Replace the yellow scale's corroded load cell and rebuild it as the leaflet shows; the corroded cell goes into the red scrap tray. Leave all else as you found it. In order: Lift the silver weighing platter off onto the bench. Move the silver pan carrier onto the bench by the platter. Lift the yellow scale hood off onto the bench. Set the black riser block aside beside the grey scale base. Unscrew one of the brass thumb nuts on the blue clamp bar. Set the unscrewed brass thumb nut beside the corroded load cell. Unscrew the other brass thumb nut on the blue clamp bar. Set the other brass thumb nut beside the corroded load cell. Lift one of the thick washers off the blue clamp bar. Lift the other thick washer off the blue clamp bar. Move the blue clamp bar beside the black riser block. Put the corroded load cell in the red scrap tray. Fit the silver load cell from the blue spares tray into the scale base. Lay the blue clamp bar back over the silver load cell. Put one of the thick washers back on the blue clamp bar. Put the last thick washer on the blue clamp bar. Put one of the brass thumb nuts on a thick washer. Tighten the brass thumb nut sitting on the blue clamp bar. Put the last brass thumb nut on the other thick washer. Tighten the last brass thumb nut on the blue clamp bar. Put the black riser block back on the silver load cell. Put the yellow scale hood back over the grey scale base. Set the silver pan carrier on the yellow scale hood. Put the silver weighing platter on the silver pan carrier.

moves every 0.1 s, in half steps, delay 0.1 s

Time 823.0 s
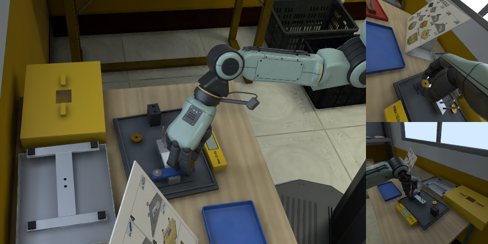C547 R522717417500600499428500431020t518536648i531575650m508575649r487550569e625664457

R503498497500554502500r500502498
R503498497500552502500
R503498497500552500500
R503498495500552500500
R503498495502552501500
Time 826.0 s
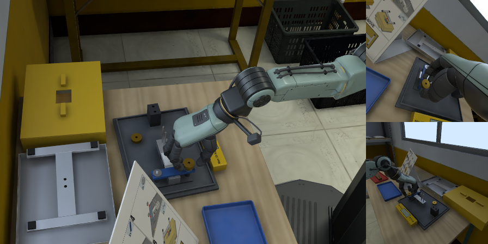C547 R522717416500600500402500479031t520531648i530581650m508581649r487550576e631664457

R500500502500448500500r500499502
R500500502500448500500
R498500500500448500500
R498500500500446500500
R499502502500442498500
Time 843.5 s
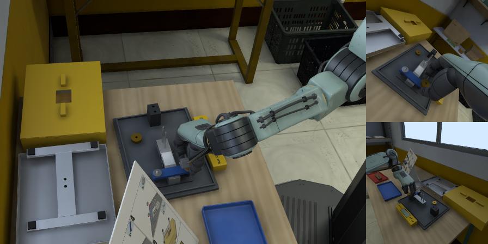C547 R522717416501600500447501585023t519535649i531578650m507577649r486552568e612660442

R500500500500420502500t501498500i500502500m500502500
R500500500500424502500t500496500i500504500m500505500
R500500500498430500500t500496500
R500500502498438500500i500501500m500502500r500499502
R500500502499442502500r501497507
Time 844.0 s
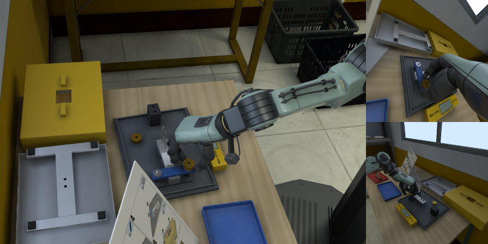C547 R522717416501600500405501531031t519531649i531582650m507581649r486552568e627664453

R500500502499444502500m501500500r501497508
R500500502498446500500r501498508
R499500502498448500500r500499505
R499502502498450500500r500500503
R500502500500450500500r500500502
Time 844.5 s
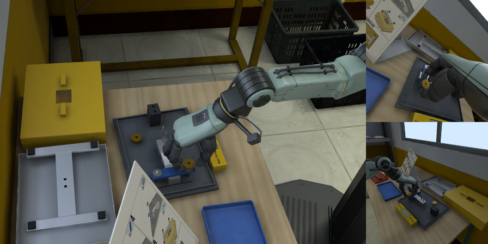C547 R522717416500600500402500479031t519531649i531581650m508581649r487548578e631664457

R500500500500448500500
R500500500500448500500
R500500502500450500500
R499500502498448500500
R498500500498442499500
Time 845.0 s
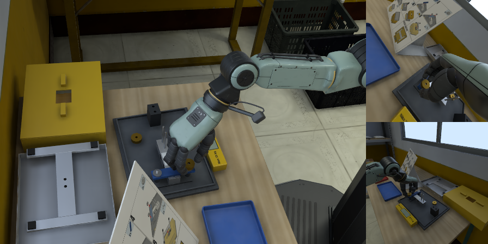C547 R522717416499600500425499434031t519531649i531581650m508581649r487548580e626664457

R500500500500438498500
R498500500500438500500
R498500500500432500500
R498500500501424498500
R498500500501420498500
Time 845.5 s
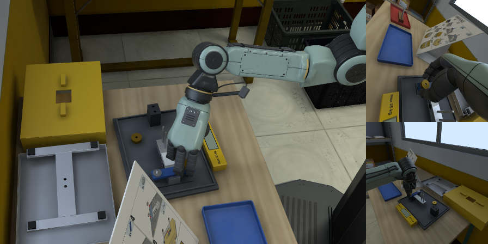C547 R522717416499600500480499402031t519531649i531581650m508581649r487548580e609661456

R498500500501416498500
R500500500501412498500t500502500i500497500m500499501
R500500500501410498500t500505500i500494500m500496501
R500500500501414498500
R500498500501438498500t500504500i500495500m500494500
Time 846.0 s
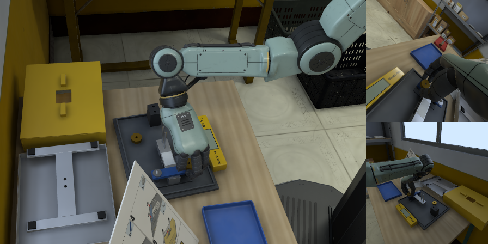C547 R522718416499600499559500419024t520534649i531577650m508578650r487548580e584650451

R500498498502468500500t500502499i499498499m500498499
R502498500502488500500t500509497i499495498m500497498r500500498
Rt500512497i499494498m499496498r500500496
R500498500
Rt500512497r500500496
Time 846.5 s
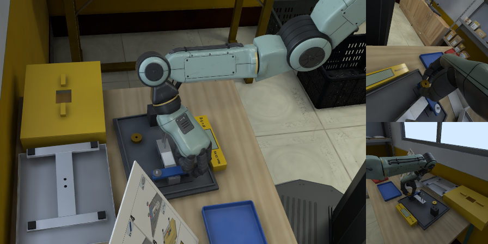C547 R522717416500600499570500429021t520535648i531575650m508576649r487549576e580647449

Rt500512497m500495499r500500497
Rr500500497
R500498500500514500500m500496498r500501497
R500500500500548500500
R502500500500578500500i499494499r500501497
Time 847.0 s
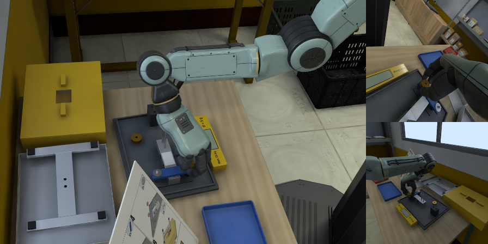C547 R521718416500600500557500418020t519536648i531575650m508575649r487549571e584650451

R502498501500588500500t501513497r500501497
R502498500500588500500t502515496i498493498m500495498
R502500500500586502500t503516495i498492497m500493498r499501498
R502500500500584502500t503517495r499501499
R502498500499580502500m500494498
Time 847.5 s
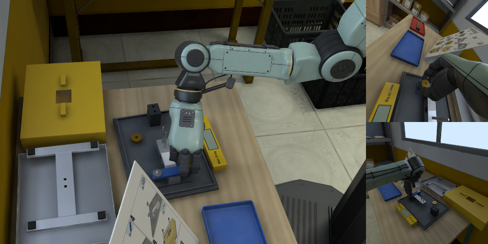C547 R522717417501600500477500403019t518536648i531574650m508575649r486551568e609661456

R502498500499572502500
R502498500500566502500
R502498500500562502500
R502498500500558502500
R502498500500554502500
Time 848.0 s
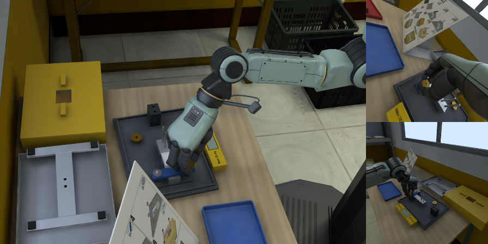C547 R522717417500600499424500435019t517537648i531575650m508576650r486551568e626664457

R500498500502552500500
R500498500502552500500t505516495m500493497
R501498498502552501500
R501498498500552502500
R502498500500550500500
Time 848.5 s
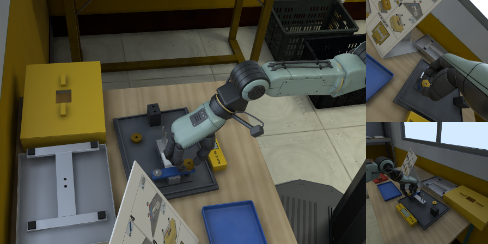C547 R522718416500600499402500481019t518537648i531575650m508576649r486551568e632664457

R502498500502550500500
R500498498502554500500
R500498498502556500500
R501498498502556500500
R500498498502560500500
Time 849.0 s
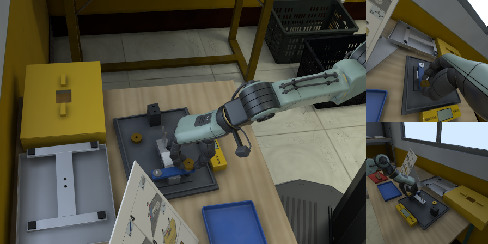C547 R522718416499600499405500532019t519537648i531575650m508576649r486551568e628664454

R500498498501566498500
R500498498501572498500
R500498498501578498500
R500498498501582498500
R500498498501572498500t502509498i499494499m500496499
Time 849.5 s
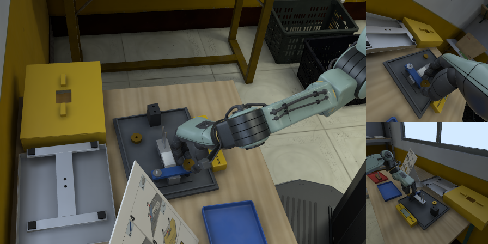C547 R522718416499600499450500586019t519537648i531575650m508576649r486551568e612660442

R500496498501544498500t500502500i500499500m500499500
R500496500501520498500t500499500i500501500m500501500
R502498500
R502498500500502498500t501499499i500501499m500501499
Ri500501500
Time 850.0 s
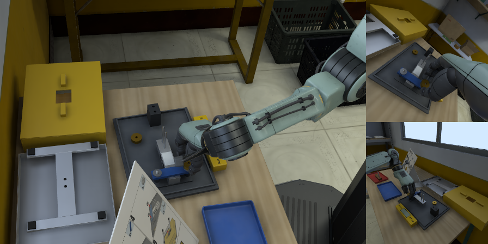C547 R522717416499600500470500595023t519535648i532578650m508578650r486551568e606658438

Rt500497500i499503500m500503500
Ri499503500m500503500
Ri499503499
Ri500501500r500500501
Rt500499500i500501500r500498505
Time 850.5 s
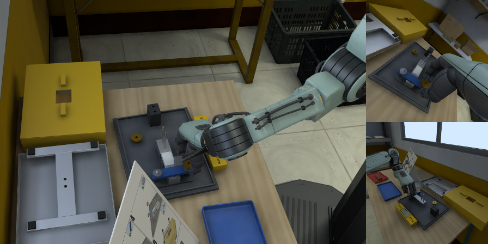C547 R522717416500600500470500595029t519533648i531581649m508581649r486551568e606658438

Rt501498500r500499506
Rr500499506
Rr501499506
Rt500500501m501501501r501499505
Rt500500501r500499504
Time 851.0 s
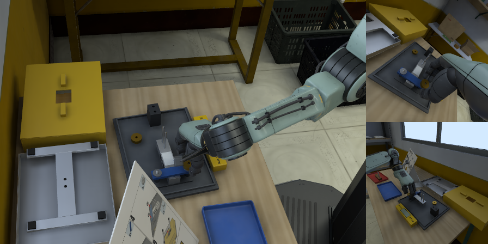C547 R522717416500600500470500595031t519531648i531582650m508581649r487549577e606658438

R497502503
R497502503500480500500r500500501
R499500502500444500500
R502500501500422500500
R503498503500420500500
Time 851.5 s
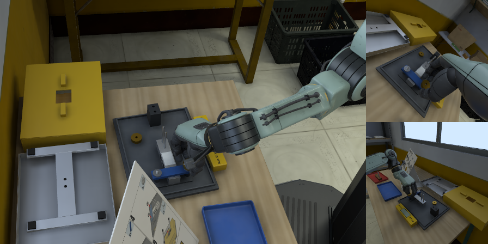C547 R522718416501600500438501578032t519531649i531582650m509582650r487549579e615661444

R502500501500422502500
R500500500499428502500
R500500502499434502500
R500500502499440502500
R500500502498442500500
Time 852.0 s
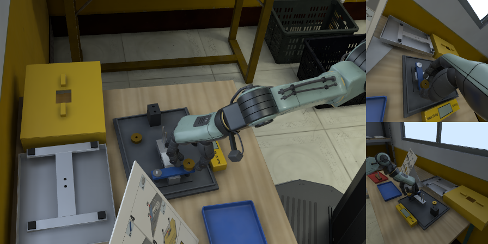C547 R522717416500600500403500523032t519531649i531582650m509582650r487549579e628664454

R500500502498444500500
R499500502499448502500
R499500502499450502500
R500500502500450500500
R500500500500450500500
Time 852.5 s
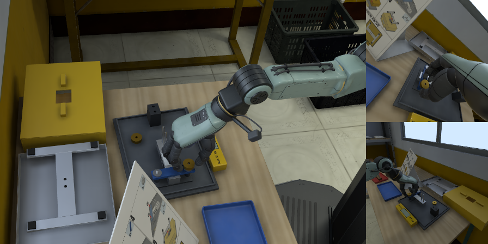C547 R522717417500600500404500472032t519531649i531582650m509582650r487549579e631664457

R500500500498448500500
R500500500498448500500
R498500500500448500500
R499500502500444498500
R499500502500440498500
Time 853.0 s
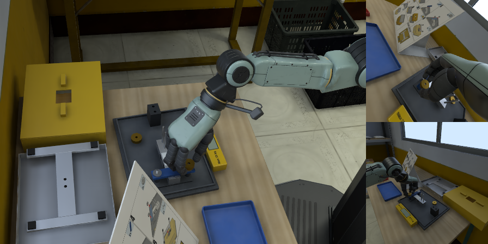C547 R522717417500600500431500428032t519531649i531582650m509582650r487549579e624664457

R498500500500438500500
R500500500500434500500
R500500500501426498500
R498500500501422498500
R498500500500418498500
